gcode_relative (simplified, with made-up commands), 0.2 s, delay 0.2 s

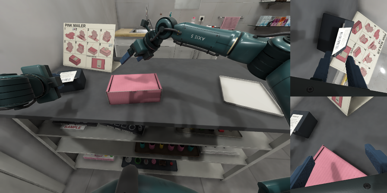R 619 -8 150, 46 61 -65, 69 -70 -17, 100. L 522 289 113, 90 17 -40, 39 12 91, 30. Camera 114 -10 331, 77 -10 -63, -12 -99 0

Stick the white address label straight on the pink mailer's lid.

T2 G91 G1 X0.1 Y-0.4 Z-0.3 A0.2 B0.0 C-0.1 S30.0
